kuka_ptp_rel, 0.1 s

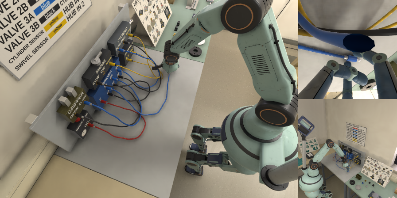R joints 18 28 112 -35 26 96, 414 -227 15, 4 -33 -94, 11 -94 33, 32, tips 0 29 103, 18 11 147, -18 11 147. Torso joints 216. Base. Camera 312 435 787, 17 -49 -86, -94 -34 1

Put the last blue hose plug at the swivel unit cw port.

GRIP(31.3)
